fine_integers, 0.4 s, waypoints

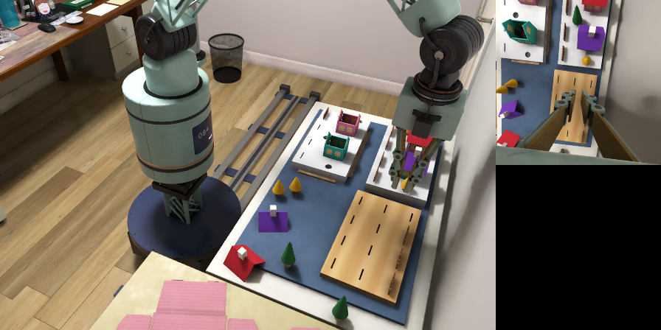R 812 -205 954, -2 2 -100, 100 -1 -2, 16. Camera 808 -1013 1629, -33 68 -66, 90 44 0
81218,-20520,95438,-22170,-21859,-14,1607

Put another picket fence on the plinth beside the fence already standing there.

85559,-25695,88547,-22359,-22030,-38,1605
